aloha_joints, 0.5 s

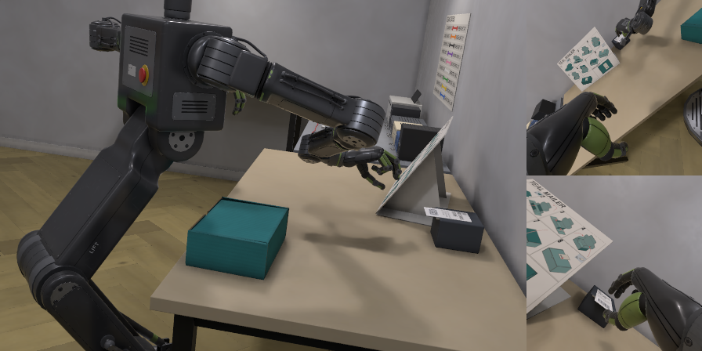R joints 72 33 -109 103 -7 -107 115, 560 -224 898, 58 -42 -70, 60 -37 71, 29, tips 15 25 125, 24 69 126, 6 69 125, -10 40 66, -22 39 60. L joints 104 97 -101 133 97 -57 -12, 334 299 987, 0 1 -100, -70 71 0, 57, tips 15 -11 124, 21 -83 125, 4 -83 125, -12 -83 122, -28 -85 109. Torso joints 419. Base. Camera -580 -1363 1293, 53 81 -26, 85 -52 11
[1.814, 1.698, -1.769, 2.321, 1.690, -0.991, -0.202, 0.59, 0.015, -0.011, 0.124, 0.021, -0.083, 0.125, 0.004, -0.083, 0.125, -0.012, -0.083, 0.122, -0.028, -0.085, 0.109, 1.252, 0.568, -1.895, 1.797, -0.121, -1.863, 2.004, 0.31, 0.015, 0.025, 0.125, 0.024, 0.069, 0.126, 0.006, 0.069, 0.125, -0.010, 0.040, 0.066, -0.022, 0.039, 0.060, 0.419, 0.000, 0.000, 0.000]

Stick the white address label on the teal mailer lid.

[1.813, 1.700, -1.770, 2.321, 1.690, -0.990, -0.203, 0.59, 0.015, -0.011, 0.125, 0.021, -0.083, 0.125, 0.004, -0.083, 0.125, -0.012, -0.083, 0.122, -0.028, -0.085, 0.109, 1.192, 0.568, -1.911, 1.598, -0.254, -1.855, 2.102, 0.30, 0.015, 0.025, 0.125, 0.024, 0.069, 0.125, 0.006, 0.069, 0.125, -0.010, 0.040, 0.066, -0.021, 0.039, 0.060, 0.419, 0.000, 0.000, 0.000]
